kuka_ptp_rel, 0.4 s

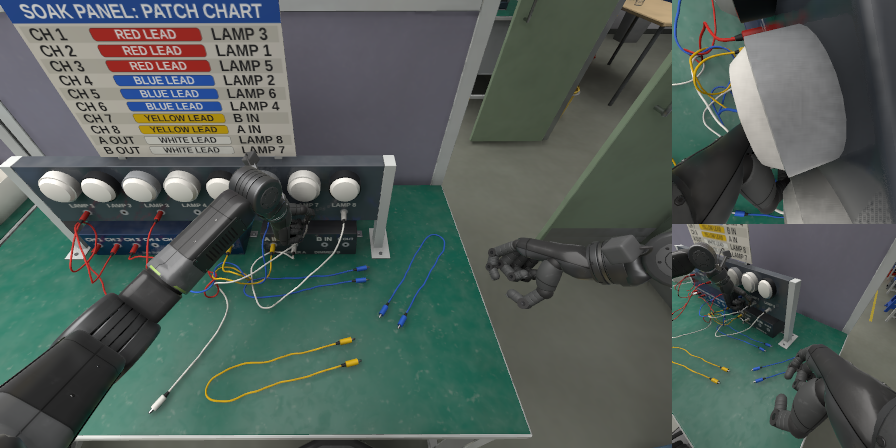R joints -11 78 2 121 97 -50 15, 346 -276 1027, -20 47 -86, 95 31 -6, 13, tips 17 27 106, 17 67 108, 6 43 74, -10 40 66, -21 39 60. L joints 46 18 -44 80 42 -79 148, 587 61 941, 44 -74 -51, 2 -56 83, 0, tips 15 -37 106, 19 -57 108, 6 -45 63, -10 -43 56, -22 -42 51. Torso joints 393. Base. Head 0 47. Camera 70 -2 1485, 68 0 -73, 0 -100 0

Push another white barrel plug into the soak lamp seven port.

R: PTP_REL {A1 0.04, A2 -0.01, A3 -0.05, A4 -0.01, A5 -0.01, A6 0.00, A7 0.00}
R: GRIP(13.2)
L: PTP_REL {A1 -0.68, A2 -0.35, A3 0.35, A4 0.93, A5 -2.38, A6 0.15, A7 3.84}
